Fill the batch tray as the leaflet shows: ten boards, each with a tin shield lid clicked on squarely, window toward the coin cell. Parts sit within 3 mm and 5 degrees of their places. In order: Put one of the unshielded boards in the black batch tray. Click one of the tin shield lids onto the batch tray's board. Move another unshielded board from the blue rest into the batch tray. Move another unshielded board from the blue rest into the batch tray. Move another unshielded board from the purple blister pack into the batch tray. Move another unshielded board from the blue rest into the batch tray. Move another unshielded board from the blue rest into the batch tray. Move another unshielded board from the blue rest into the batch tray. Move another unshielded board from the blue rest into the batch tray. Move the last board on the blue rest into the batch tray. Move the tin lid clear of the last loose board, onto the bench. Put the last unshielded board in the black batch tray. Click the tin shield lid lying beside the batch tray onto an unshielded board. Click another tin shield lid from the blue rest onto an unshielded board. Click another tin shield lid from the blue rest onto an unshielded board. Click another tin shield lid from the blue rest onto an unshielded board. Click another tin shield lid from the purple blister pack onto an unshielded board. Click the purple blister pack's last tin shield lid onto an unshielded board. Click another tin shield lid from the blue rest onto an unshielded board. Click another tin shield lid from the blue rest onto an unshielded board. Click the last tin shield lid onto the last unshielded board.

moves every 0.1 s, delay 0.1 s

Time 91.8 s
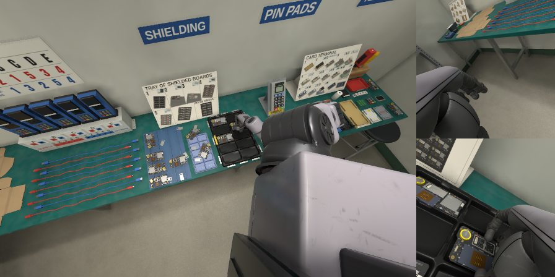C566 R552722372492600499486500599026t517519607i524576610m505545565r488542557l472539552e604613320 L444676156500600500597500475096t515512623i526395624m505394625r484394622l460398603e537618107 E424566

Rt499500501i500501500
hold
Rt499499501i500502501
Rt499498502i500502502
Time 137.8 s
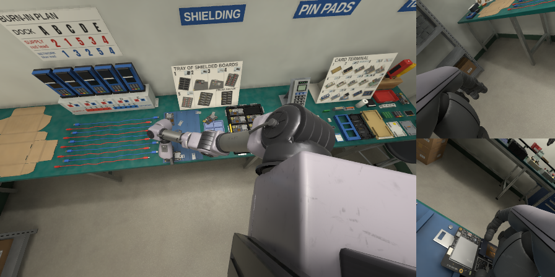C566 R444722319499600501501501400025t515519608i524576610m505544570r489540562l473538556e503640307 L444676157500600500597500476096t515512623i526395624m505394625r484394622l460398603e538618109 E424566

R500484500m500500497r500500497l500500498
R501489500
R500496500m500500497r500501498l500501498
hold
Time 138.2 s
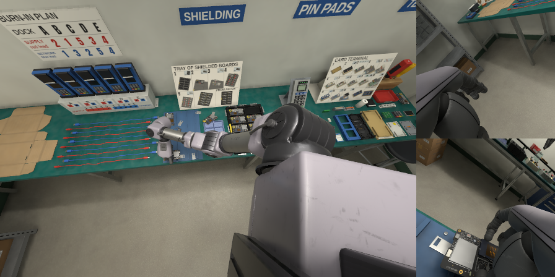C566 R444716319499600501501501400025t515520608i524576610m505544567r489540559l473538554e507641307 L444676157500600500597500476096t515512623i526395624m505394625r484394622l460398603e538618109 E424566

hold
R509497501r500501499l500501499
R521495503
R536496506500500499500
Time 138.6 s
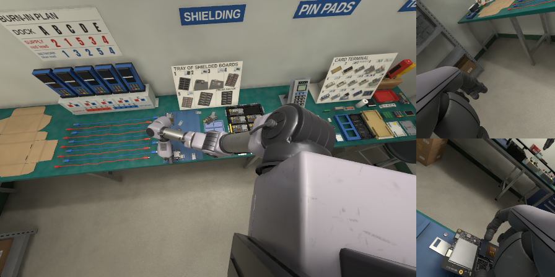C566 R447715320499600501501501400025t515520608i524576610m505544565r488541558l472539552e512644308 L444676157500600500597500476096t515512623i526395624m505394625r484394622l460398603e538618109 E424566

R545497507
R551498508499501499500
R554499508499501498500
R555499509
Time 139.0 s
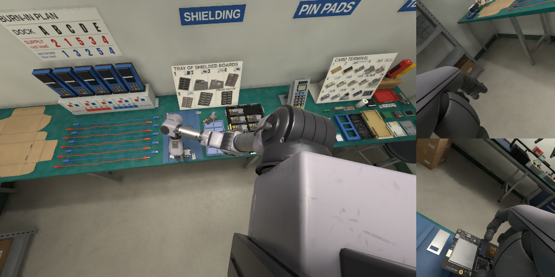C566 R466714323501600501500501400025t515520608i524576610m505544565r488542557l472540552e535647313 L444676157500600500597500476096t515512623i526395624m505394625r484394622l460398603e538618108 E424566

R553500509499500499500
R554500509499501498500
R554500509499501498500
R553501508
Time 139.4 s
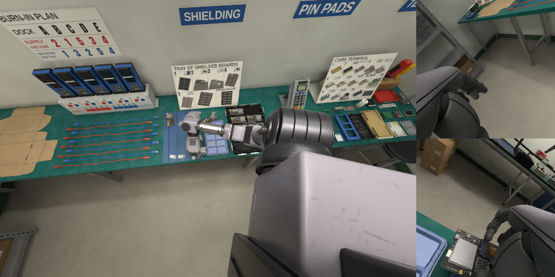C566 R490714326503600501499501400025t515520608i524576610m505544565r488542557l472540552e558642322 L444676157500600500597500476096t515512623i526395624m505394625r484394622l460398603e538618108 E424566

R554501508499500499500
R554501509499501498500
R552502509
R554502509499501499500
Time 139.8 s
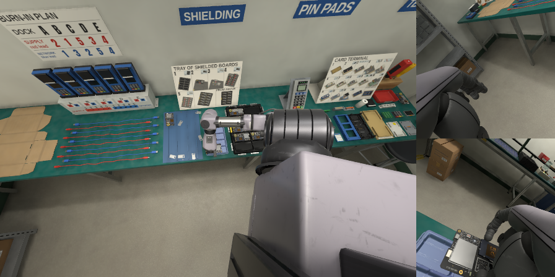C566 R513714330505600500498500400025t515520608i524576610m505544565r488542557l472540552e577628332 L444676157500600500597500476096t515512623i526395624m505394625r484394622l460398603e538618108 E424566

R555502508499500499500
R554502509499500499500
R553504509499501498500
R552505508
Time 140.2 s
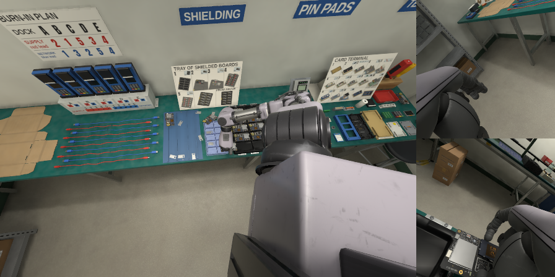C566 R536715334506600499497499400025t515520608i524576610m505544565r488542557l472540552e587612341 L444676157500600500597500476096t515512623i526395624m505394625r484394622l460398603e538618108 E424566

R548505507499500499500
R539506506
R525507504500500499500
R512505502
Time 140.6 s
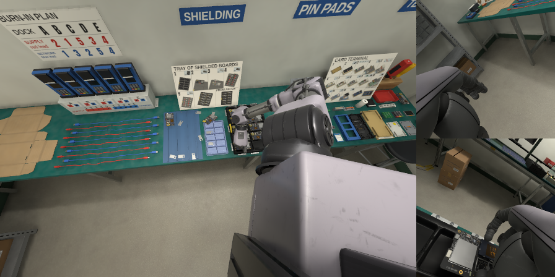C566 R555718337508600498497498400025t515520608i524576610m505544565r488542557l472540552e591605343 L444676157500600500597500476096t515512623i526395624m505394625r484394622l460398603e538618109 E424566

hold
hold
hold
hold
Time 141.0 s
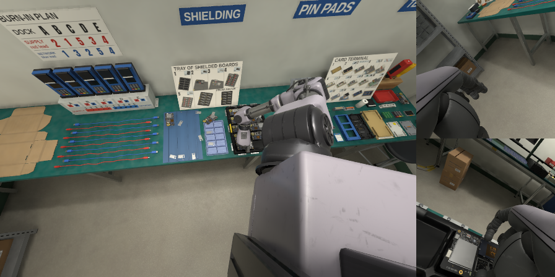C566 R557719337508600498497498400025t515520608i524576610m505544565r488542557l472540552e591606342 L444676157500600500597500476096t515512623i526395624m505394625r484394622l460398603e538618109 E424566

hold
R500505500500501499500
R501510500499501498500
R501511500
R500509500t502503499i500497499
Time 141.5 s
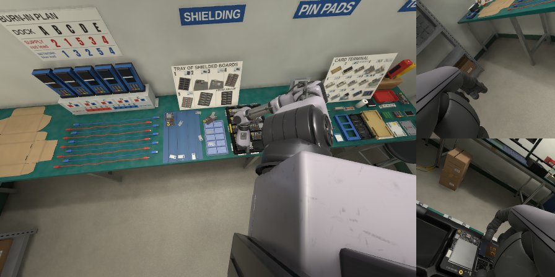C566 R557722337510599497496497400025t515520608i524576610m505544565r488542557l472540552e591611339 L444676157500600500597500476096t515512623i526395624m505394625r484394622l460398603e538618109 E424566

Rt501501500i500499500
Rt499500500i500500501
Rt499500500i500501501
Rt499499500i500502502
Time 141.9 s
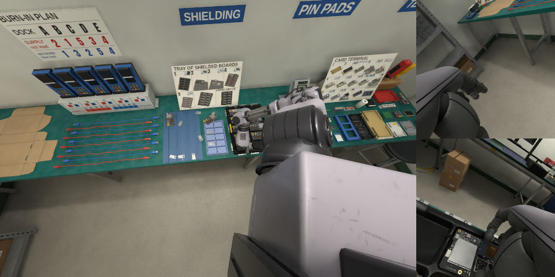C566 R557723337510599496496497400026t515519609i524576608m505544565r488542557l472540552e590612338 L444676157500600500597500476096t515512623i526395624m505394625r484394622l460398603e538618109 E424566

Rt500498500i500503503
Ri500503504
Ri500504504
Ri500504504
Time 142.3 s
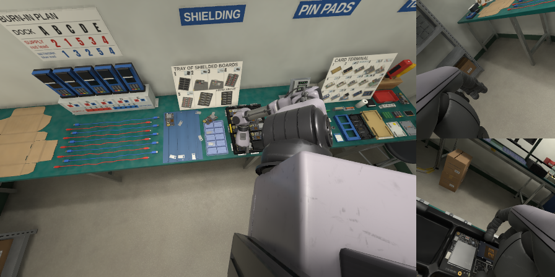C566 R557723337510599496496497400028t514517609i524577609m505544565r488542557l472540552e590612338 L444676157500600500597500476096t515512623i526395624m505394625r484394622l460398603e538618109 E424566

R500502499i500504504
R500495499i500505504
R498486499
R491475500502500502500i500504501
